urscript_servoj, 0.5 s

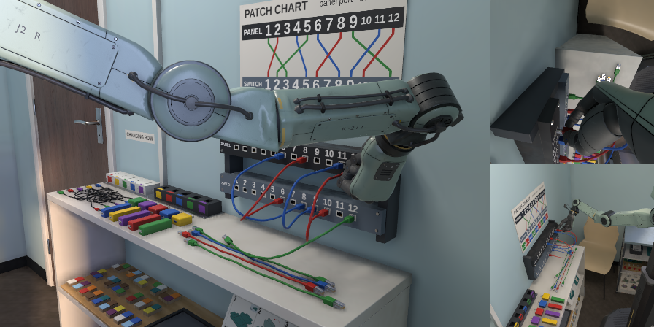R joints -36 58 37 47 -102 95, 513 580 224, -66 74 -10, -1 -15 -99, 0, tips 19 44 148, 24 67 150, 9 54 76, -14 51 68. Torso joints 645. Base. Camera 698 -254 411, -45 87 -20, 89 45 0
servoj([-0.6284, 1.0168, 0.6434, 0.8278, -1.7754, 1.6564])
rq_move(255)
set_thumb([0.019, 0.044, 0.148])
set_index([0.024, 0.067, 0.150])
set_middle([0.009, 0.054, 0.076])
set_ring([-0.014, 0.051, 0.068])
set_torso([0.645])
set_base([0.000, 0.000, 0.0000])

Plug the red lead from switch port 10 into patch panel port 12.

servoj([-0.6331, 1.0345, 0.6098, 0.8263, -1.7586, 1.6464])
set_thumb([0.025, 0.066, 0.140])
set_index([0.026, 0.042, 0.138])
set_base([0.000, 0.000, 0.0004])
